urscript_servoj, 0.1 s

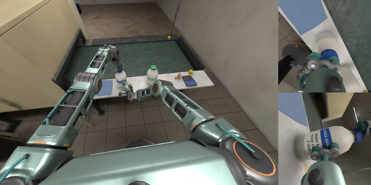R joints 74 -10 22 55 -34 57 35, 691 63 90, 92 38 -3, 3 1 100, 0. L joints 88 -11 -6 11 -25 -75 -101, 731 88 198, 1 -2 -100, 68 -73 2, 0. Torso joints 733. Camera 114 -9 762, 55 -7 -83, -13 -99 0
servoj([1.2880, -0.1663, 0.3873, 0.9541, -0.5881, 1.0012, 0.6134]) # right
rq_move(255) # right
servoj([1.5366, -0.1922, -0.0987, 0.1879, -0.4324, -1.3163, -1.7710]) # left
rq_move(255) # left
set_torso([0.733])

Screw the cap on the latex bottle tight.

servoj([1.2903, -0.1655, 0.3696, 0.9603, -0.6081, 1.0029, 0.6123]) # right
servoj([1.5070, -0.2126, -0.0628, 0.1839, -0.2058, -1.3372, -2.1639]) # left
set_torso([0.732])
